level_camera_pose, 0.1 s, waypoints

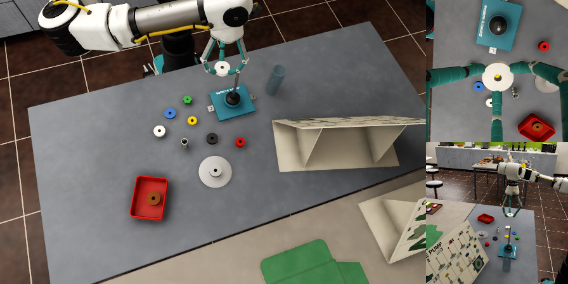R 55 712 515, -1 100 0, 2 0 -100, 36, tips 0 -24 198, 22 13 199, -21 12 199. Base. Camera 1791, 4 93 37, 100 -4 0
R514678379499600500502500400036t500500500i500500500m500500500 B500500500

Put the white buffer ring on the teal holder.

R525680385500600500499500400022t500511497i481489494m517492495 B500501500
